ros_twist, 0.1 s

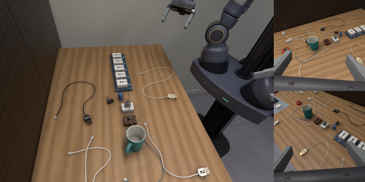R 264 -317 343, 72 38 -59, 44 -90 -3, 110. L 346 180 380, 69 -55 -47, -68 -71 -18, 110. Base. Camera 888 268 709, -41 -55 -73, -84 53 8

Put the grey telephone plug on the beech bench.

right_twist: {linear: {x: 0.012, y: -0.010, z: -0.005}, angular: {x: 0.00, y: 0.00, z: 0.00}}
right_gripper: {position: 0.110}
left_twist: {linear: {x: 0.012, y: -0.011, z: -0.002}, angular: {x: 0.02, y: 0.03, z: 0.00}}
left_gripper: {position: 0.110}
cmd_vel: {linear: {x: 0.223, y: -0.110}, angular: {z: 0.22}}
